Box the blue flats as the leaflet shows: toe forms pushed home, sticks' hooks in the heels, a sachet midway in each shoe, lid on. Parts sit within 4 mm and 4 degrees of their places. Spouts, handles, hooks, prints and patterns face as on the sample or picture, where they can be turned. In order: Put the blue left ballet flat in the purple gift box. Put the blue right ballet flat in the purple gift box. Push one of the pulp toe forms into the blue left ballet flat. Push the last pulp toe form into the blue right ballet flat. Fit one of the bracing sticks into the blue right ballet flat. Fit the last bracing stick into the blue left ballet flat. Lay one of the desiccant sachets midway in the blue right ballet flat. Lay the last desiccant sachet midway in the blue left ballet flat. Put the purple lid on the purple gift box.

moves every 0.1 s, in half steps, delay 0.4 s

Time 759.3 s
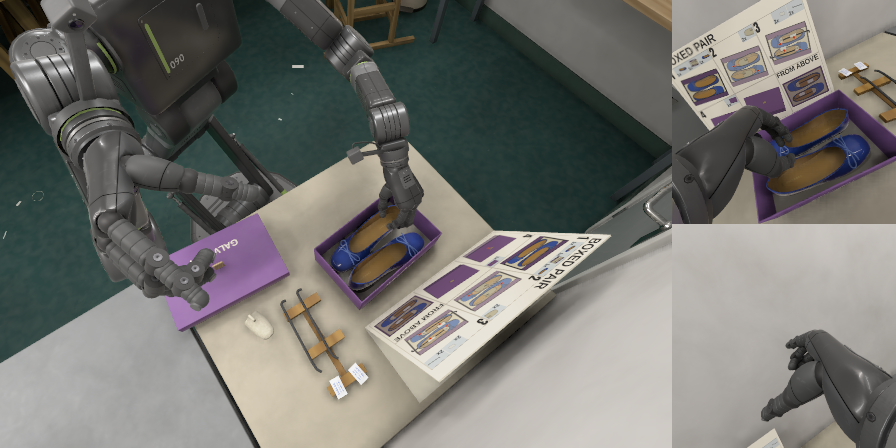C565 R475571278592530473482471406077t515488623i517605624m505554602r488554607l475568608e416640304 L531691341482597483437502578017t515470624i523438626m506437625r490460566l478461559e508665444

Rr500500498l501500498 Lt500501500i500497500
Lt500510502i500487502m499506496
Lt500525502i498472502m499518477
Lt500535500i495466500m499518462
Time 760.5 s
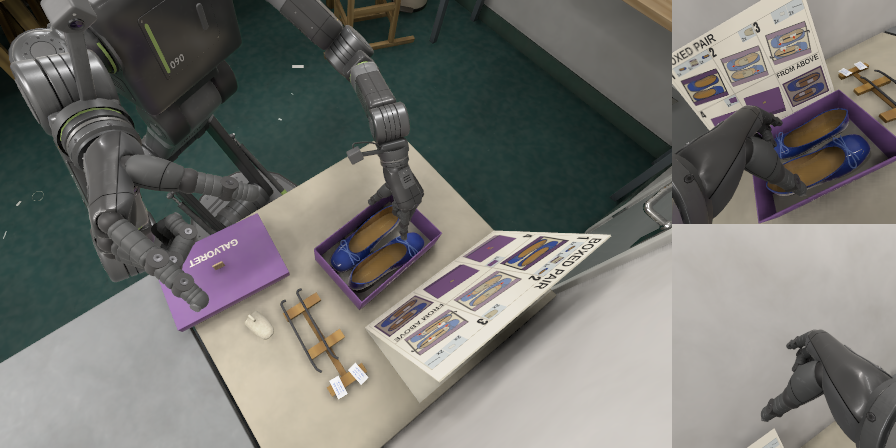C565 R475571278592530473482471406072t515488623i516605624m506543575r490540566l479539560e416640304 L531691341482597483437502578069t515511623i516397625m506457578r490460566l478461559e508665444

Rt500507501i500493501 L504504540496470499500t500487500i500506499
Rt500506500 L505506554496460499500t500488500i500507499
Ri500494500 L506510564496450501500t500488500i500510500
Rt500504500i500496500 L507512570496444501500t500488500i500511500
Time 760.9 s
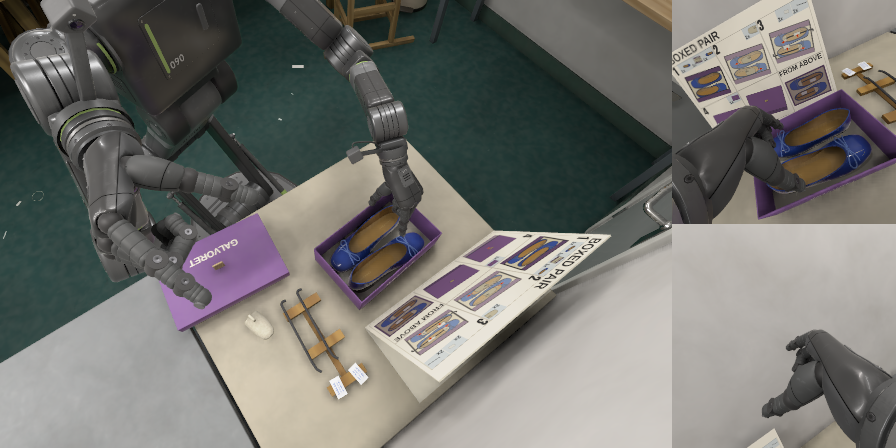C565 R475571278592530473482471406065t515492624i515602625m506543575r490540566l479539560e416640304 L531692343482597481434503575057t515504624i515407627m506457575r490460566l478461559e508665445

Rt500505500i500496500 L505512571494442499500t500489500i500512500
Rt500506500i500496500 L505512572496440499500t500490500i500512500
Ri500496500 L507512572495440497500t500491500i500513500
Rt500505500i500496500 L507512570495440497500t500491500i500512500e472526520
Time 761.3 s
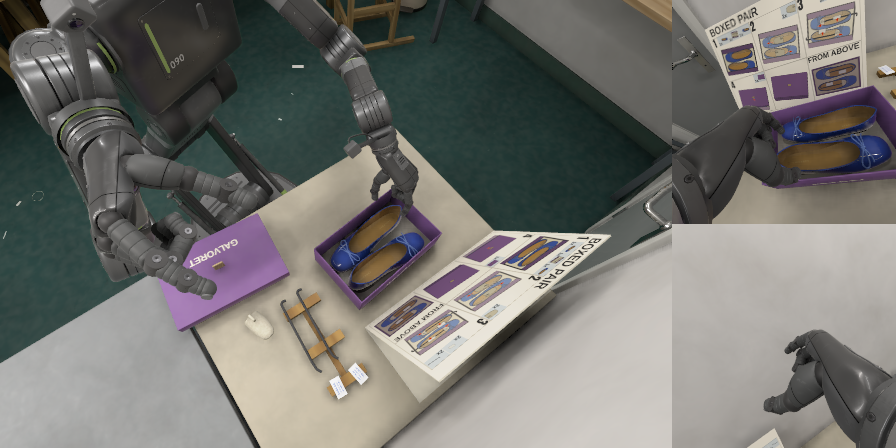C565 R475571279592530473482471406055t515499624i515594626m506543575r490540566l479539560e416640304 L533693353489596474415504552038t515489624i515417626m506457575r490460566l478461559e504671453

Rt500505500i500496500 L505512571495442497500t500490500i500507500
Rt500505500i500496500 L505512571497440497500t501498499i501505499
Rt500504500i500496500 L505512571497440497500t501485496i503517495m500500498r500500498l501500498
Rt500504500i500496500 L505514569497440497500t500498500i500501500m500499500r499500500l501500500
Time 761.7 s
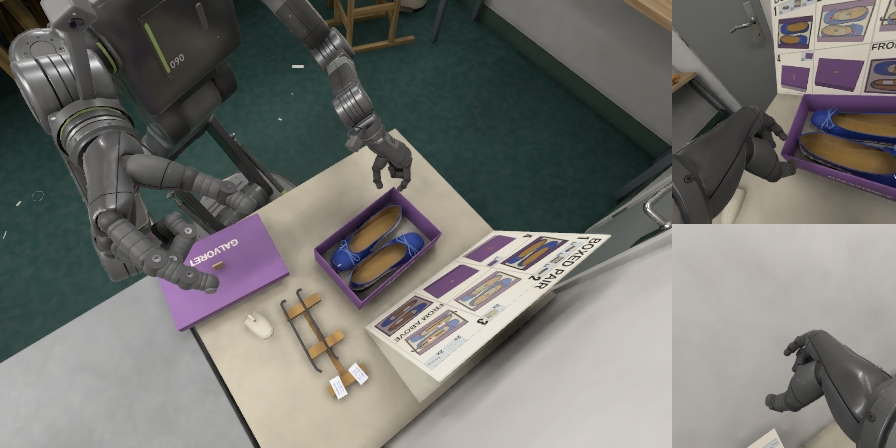C565 R475571278592530473482471406047t515505624i515589626m506543575r490540566l479539560e416640304 L534696368502595468401507513018t515477625i515431626m506457574r490460566l478461559e498678460

Rt500504500i500496500 L505514569497440497500t500491498i501508498m500500499r500500499l500500499e475514497
Rt500504500i500496500 L506514568499440496500t499505502i498492502m500500501r500500501l500500501
Rt500503500i500495500 L506512568499442496500t500503501i499495501
Rt500503500i500495500 L505512562499446496500e470516486
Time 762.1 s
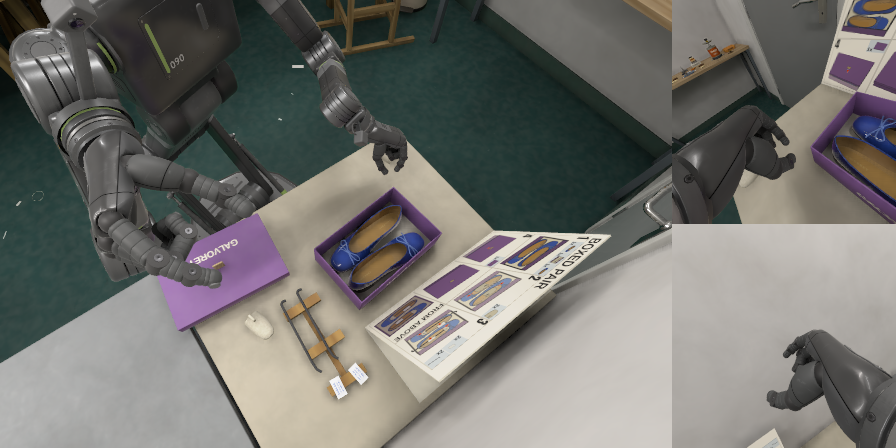C565 R475571278592530473482471406039t515510624i515584626m506543575r490540566l479539560e416640304 L536698382518593469405509471001t516467623i517445623m506457573r490460565l479461559e491683462

Rt500503500i500495500 L505510554499452496500e463518479
Rt500504500i500495500 L503508542500462498500e470514482
Rt500504500i500494500 L502504530500474498500e483508487
Rt500504500i500494500 L502502518502486498500
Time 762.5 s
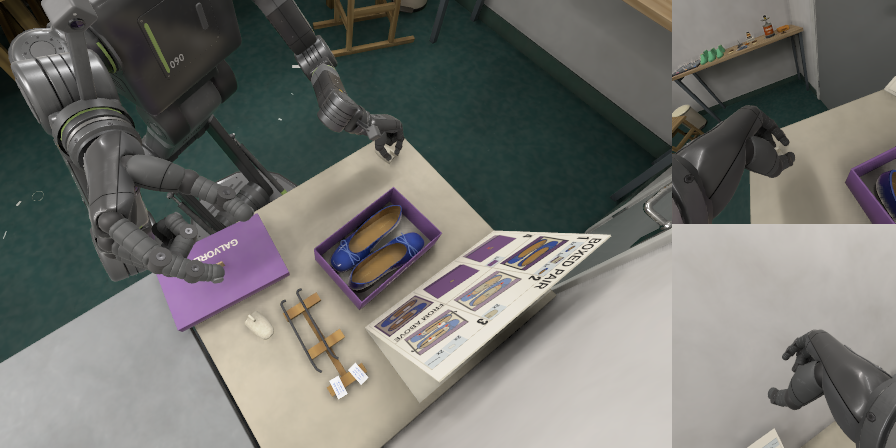C565 R475571278592530473482471406032t515514624i515579626m506543575r490540566l479539560e416640304 L538701395531592478424510436005t515468624i516440625m506457574r490460566l479461559e486686462

Rt500504500i500494500 L500500510502492500500
Rt500504500i500494500
Rt500504500i500494500 L500498502
Rt500504500i500494500
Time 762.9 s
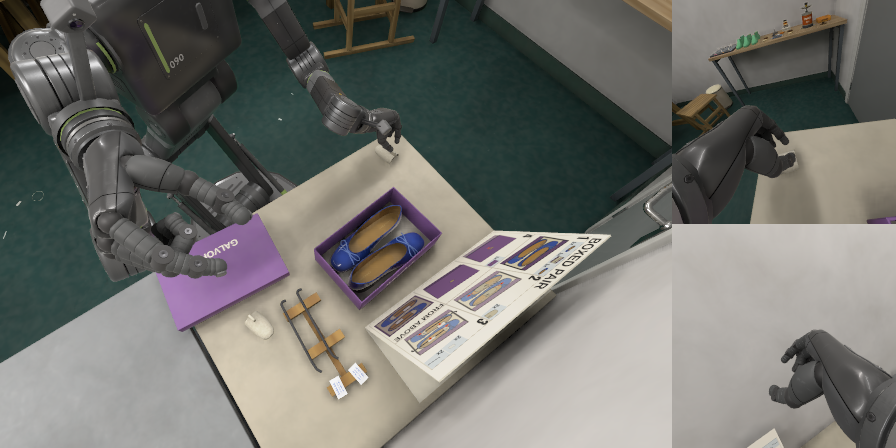C565 R475571278592530473482471406025t515518624i515573626m506543575r490540566l479539560e416640304 L539703403538591485442511419006t515469624i515439625m506457574r490460566l479461559e480689459

Rt500504500i500494500
Rt499505500i500494500
Rt499505500i500493500
Rt500505500
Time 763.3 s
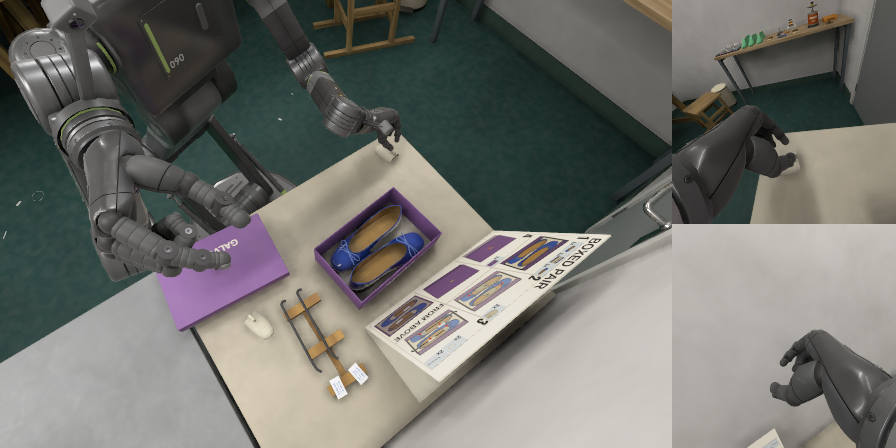C565 R475571278592530473482471406017t515523624i515566626m506543575r490540566l479539560e416640304 L539703404538592487444512418006t515469624i515439625m506457574r490460566l479461559e480689458

R499496504t500505500
R497496505t500505500
Rt500505500 L498498502
Rt500505500
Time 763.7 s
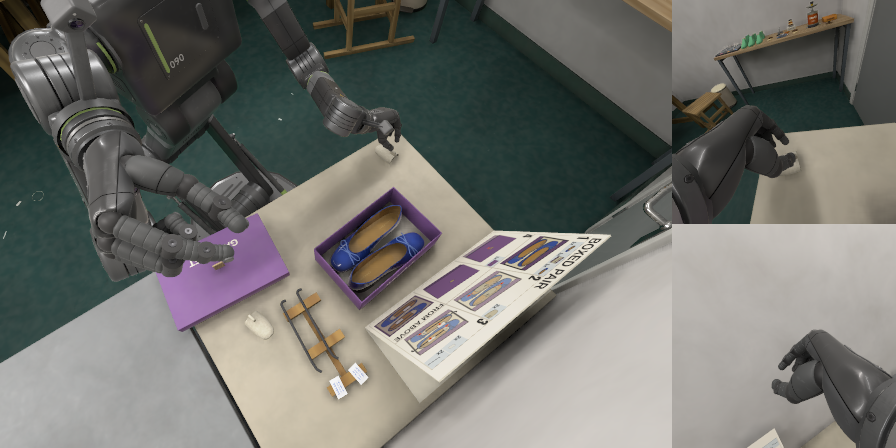C565 R475571278592530473482471406008t515528624i516558626m506543575r490540566l479539560e416640304 L539703404538592487444512418006t515469624i515439625m506457574r490460566l479461559e480689458

R499496504t500502499i500497499l500500499
Rt500503500i500500499
L500500502
Ri500502500 L501512504498502500500
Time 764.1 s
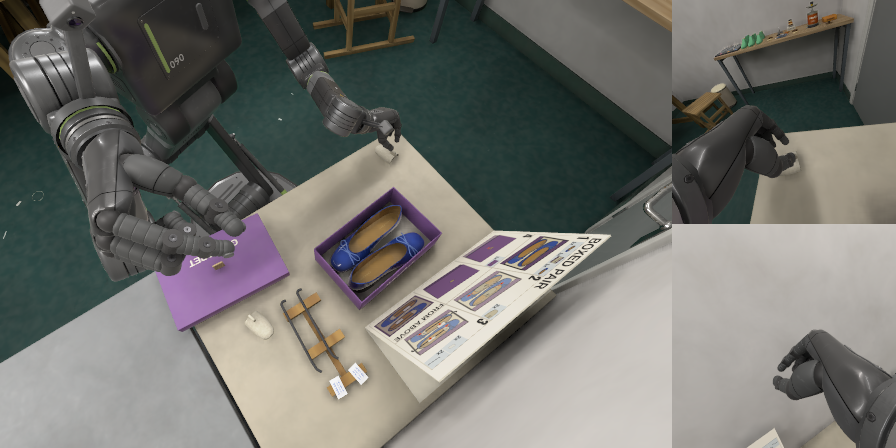C565 R475571279592530473482471406001t515534624i516556626m506543575r490540566l479539560e416640304 L539703404538592487444512418006t515469624i515439625m506457574r490460566l479461559e480689458

L501526506
L502538508500502500500
L506542507500502498500t500497500i500502500
R498498502 L505538505t500495500i501504500
L505528503
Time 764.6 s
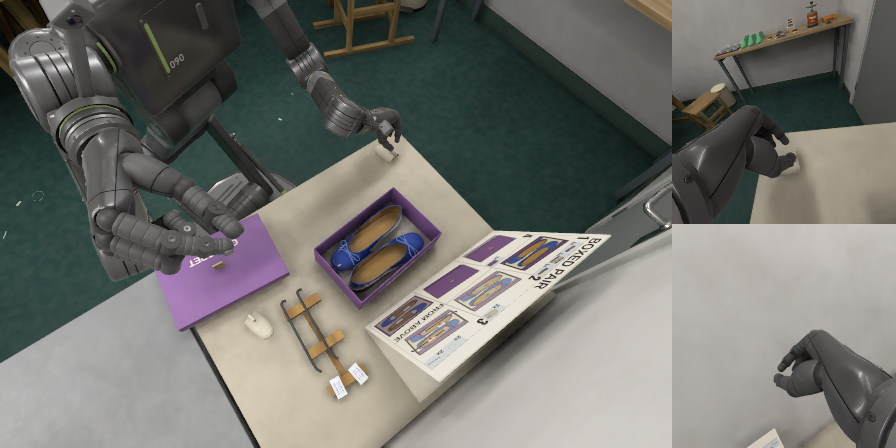C565 R475571279592530473482471406000t515537624i516556625m506543575r490540566l479539559e416640304 L540704404538592486443511418006t515469624i515439625m506457574r490460566l479461559e480689459

Lt500496500i501504500
Lt500496500i500504500
Lt500496500i500504500
Lt500496500i500504500
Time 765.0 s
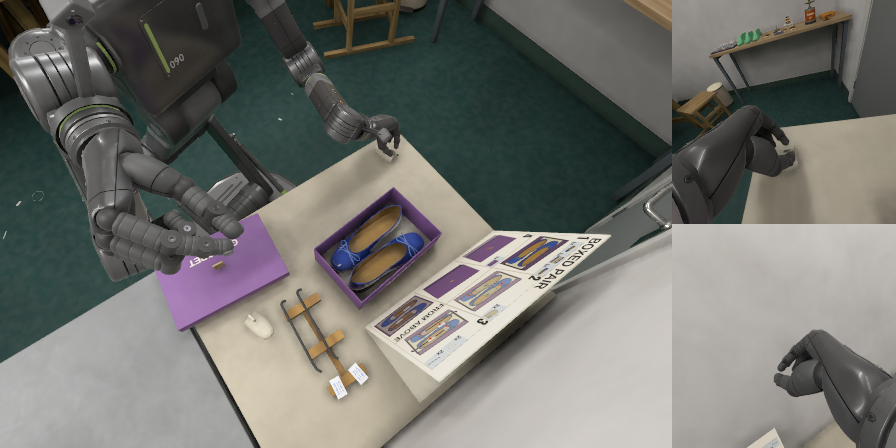C565 R475571279592530473482471406000t515537624i516556625m506543575r490540566l479539559e416640304 L540712405538591486442512419003t515467624i516440625m506457574r490460566l479461559e477691461

L498500502t500497499i500503499
Lt500496498i501504498m500500497r500500497l500499498
Lt500494498i501507498l501500497
Lm500500497r500500497
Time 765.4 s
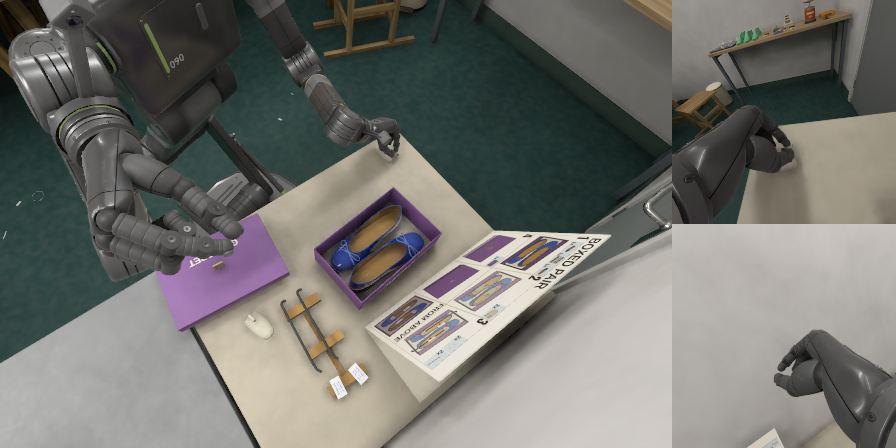C565 R475571279592530473482471406000t515537624i516556625m506543575r490540566l479539559e416640304 L541714405538591486442511419000t515463625i516444626m506457574r490460566l479461559e477691462

Lm500500497r500500497l500500498
hold
R501500504 L500496502
R503506505499494504500 L500486500m500500498r500499499l500499499
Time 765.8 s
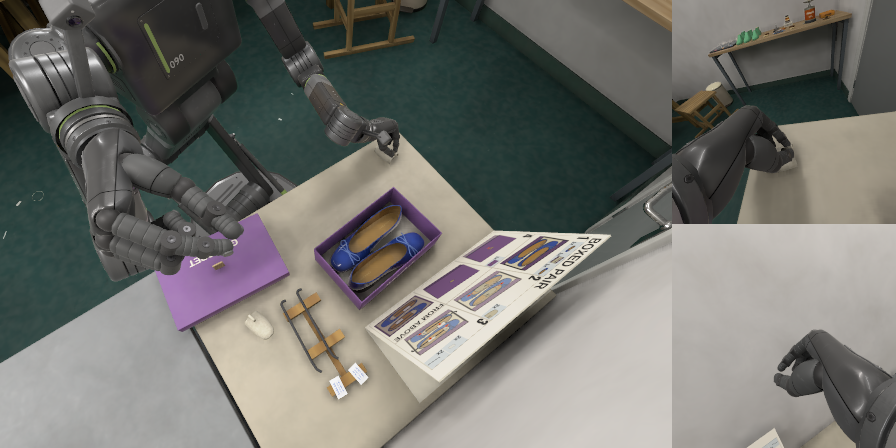C565 R475571279592530473482471406000t515537624i516556625m506543575r490540566l479539559e416640304 L541714405538591486442511419000t515462624i516445625m506457572r490460564l479461558e477691462

R506518507500488508500 L500470500500502500500
R510534508499480515500 L498450492500508500500
R515550513498470521500 L496438480500516500500e502498481
R522564516498462527500 L493438457500532500500
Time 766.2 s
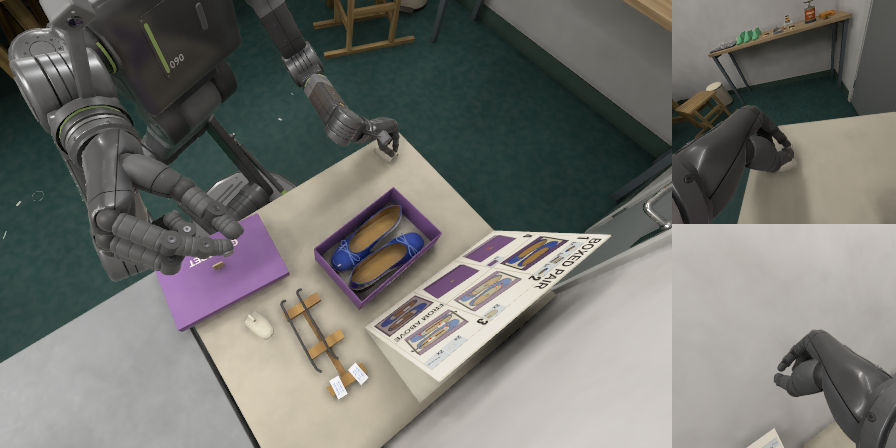C565 R475571279592530473482470406000t515537624i516556625m506543575r490540566l479539559e416640304 L541714405538591486442511419000t515462625i516445626m506456569r490460561l478461556e477691462

R526576517498456531500 L490440437500546500500
R529582518497452533500 L491444422500556500500
R529584520497450533500 L490448416500560500500
R531584522497450535500 L489456412498562500500
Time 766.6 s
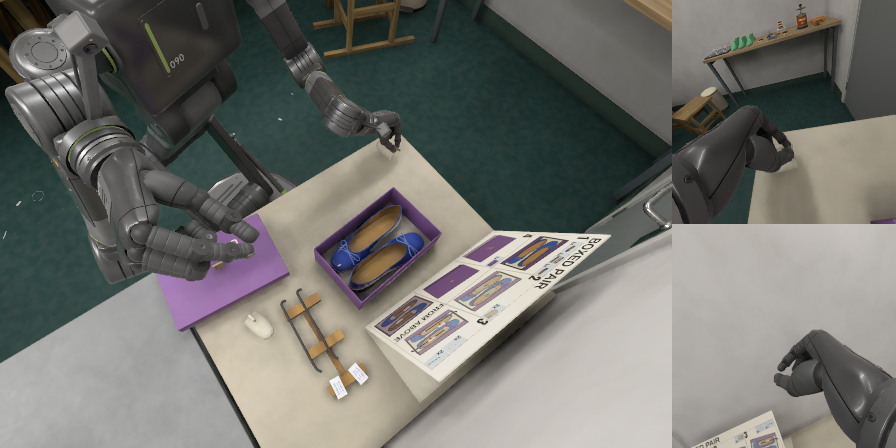C565 R478580281591540488501469405000t515537624i516556625m506543575r490540566l479539559e413644304 L540704402536592483436511424000t515462625i516445626m506456568r490459561l478460555e478690460

R531584522495452534500 L489464410498560500500
R532586524491452533500 L488474406498560500500e534478485
R534586523488452531500 L487484403498560500500
R534586523484450530500 L487492401498562500500
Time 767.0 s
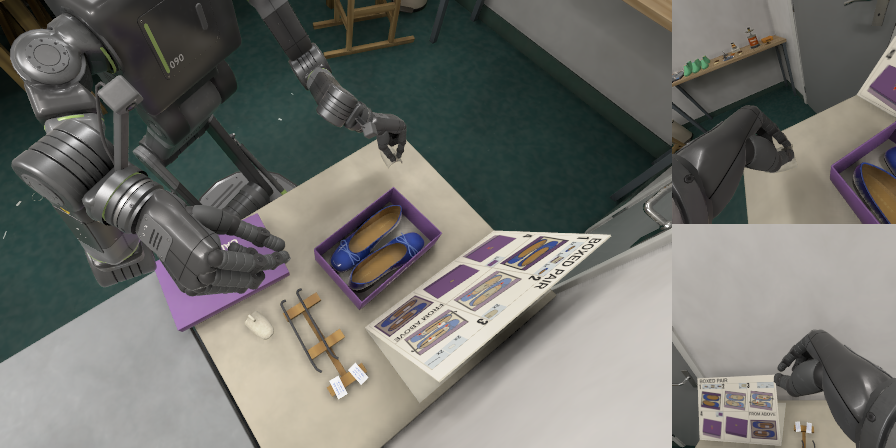C565 R483598286578560515539472412000t515537624i516556625m506543575r490540566l479539559e408649304 L538693385527592471412511454000t515462625i516445626m506456568r490459561l478460555e482688456

R532586526479450527500 L486498399498562500500
R533584528474452524500 L488498398498560500500e541466473
R533584528474452522500 L486498399498560500500e544458468
R533584528474452520500 L489498400498562500500e541456461
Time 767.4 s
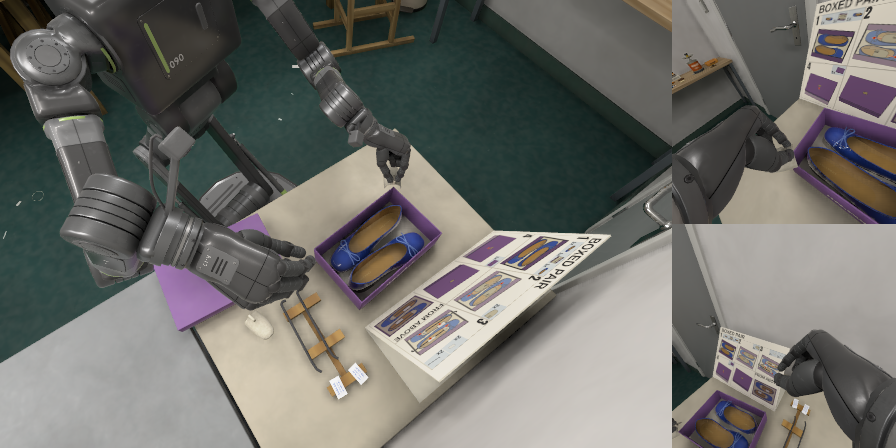C565 R489617290553578534572480433000t515537624i516556625m506543575r490540566l479539559e406650304 L535689365512592462401511495000t515462625i516445626m506456568r490459561l478460555e489684453

R531584528472452520500 L489500400498560500500e530456451
R531586530469452519500 L490506404498558500500
R531586532469452517500 L490514416498550500500
R531588532468452513500 L493536446498534500500
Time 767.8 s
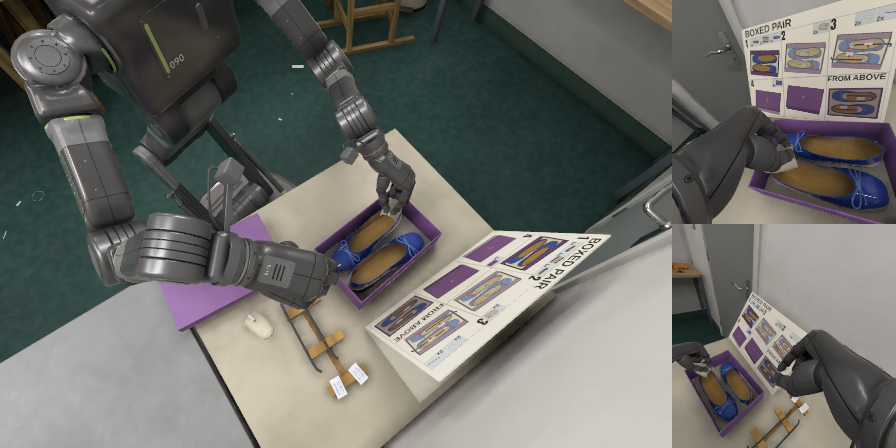C565 R495635295527590534593485465000t515537624i516556625m506543575r490540566l479539559e408651305 L532689344495592461408511536000t515462625i516445626m506456568r490459561l478460555e496677446

R531590532467450509500 L496554474498516500500
R527590531466450503500 L499554494
R528590533465450499500 L498538500
R525588531466452495500 L499522504
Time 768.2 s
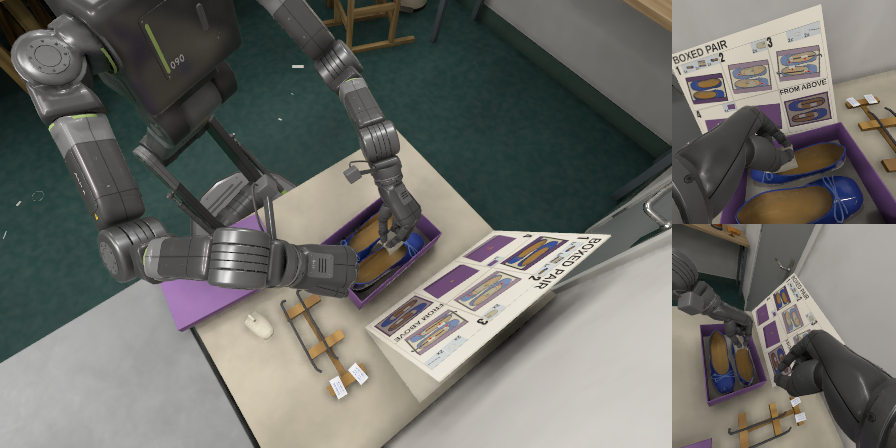C565 R501654300505598519600494500000t515537624i516556625m506543575r490540566l479539559e412651307 L529691325481592465428511568000t515462625i516445626m506456568r490459561l478460555e501668435

R526588533466452495500 L499510504
R523588530466452495500 L500502502
R525586529466452495500
R520578526470458494500
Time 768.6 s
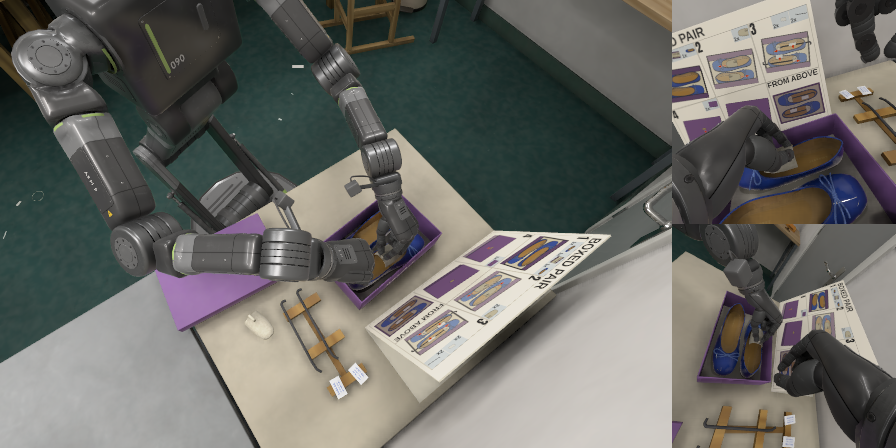C565 R507672305500600497594501535000t515537624i516556625m506543575r490540566l479539559e416654311 L529700323479591465430511571000t515462625i516445626m506456568r490459561l478460555e499669433

R517564523474464495500
R512544518483474496500
R506526511489484498500
R503512505494492499500 L498498502
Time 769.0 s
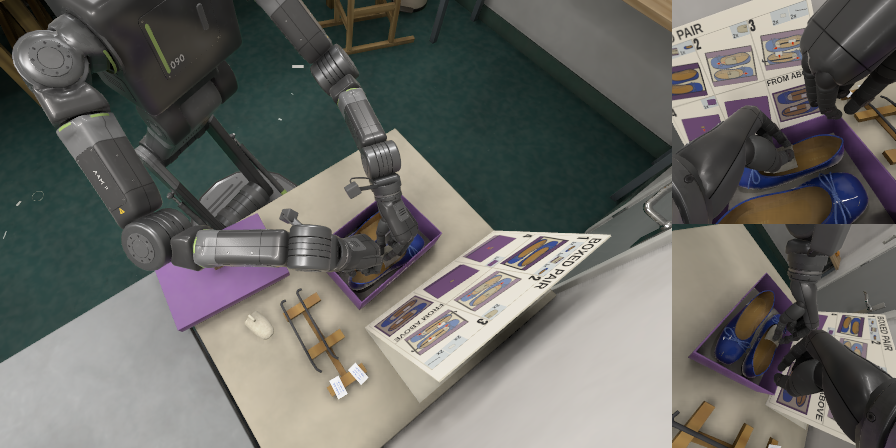C565 R512690310508596475577510563000t515537624i516556625m506543575r490540566l479539559e418659315 L529702323479591465430511571000t515462625i516445626m506456568r490459561l478460555e499669433

R501506504
hold
hold
hold
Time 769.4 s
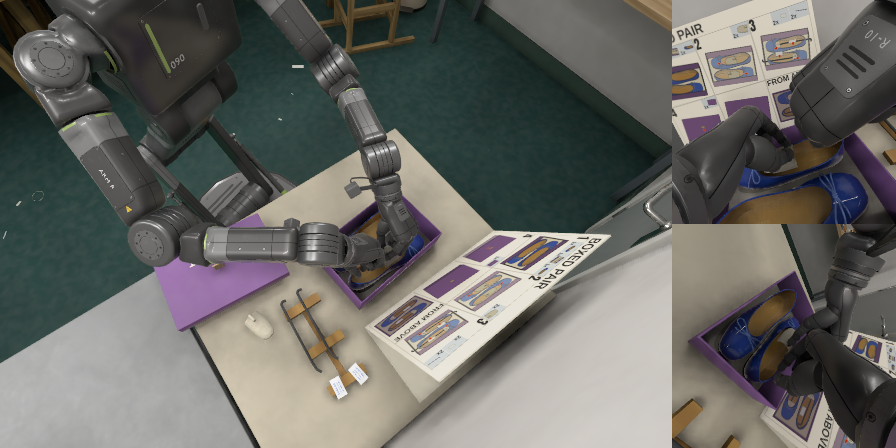C565 R515699312515593466566516573000t515537624i516556625m506543575r490540566l479539559e418662318 L529701323479591465430511571000t515462625i516445626m506456568r490459561l478460555e499669433

R498508502500500498500 L501506504500502502500
R499520504 L503514503498504502500
R499532504 L503526503
R499534504 L498534502
R498528500 L497534503
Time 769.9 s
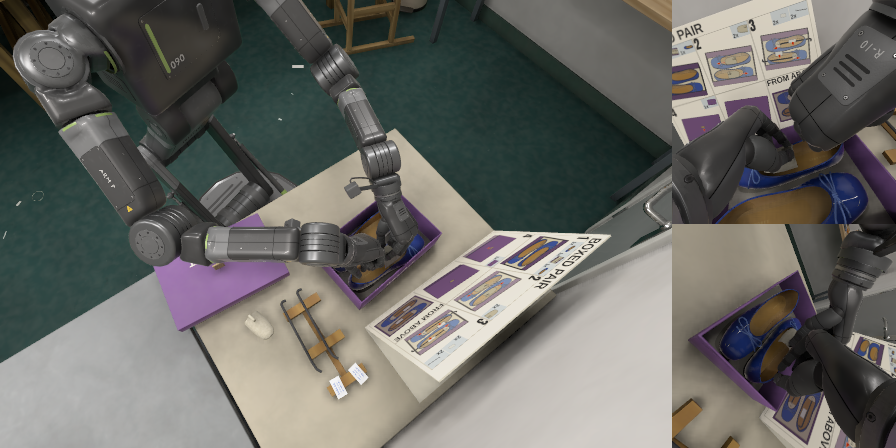C565 R515700313515593466566516574000t515537624i516556625m506543575r490540566l479539559e419662318 L529702323479591465430511571000t515462625i516445626m506456568r490459561l478460555e499669433

R496518499 L498528502
L498516502
hold
hold
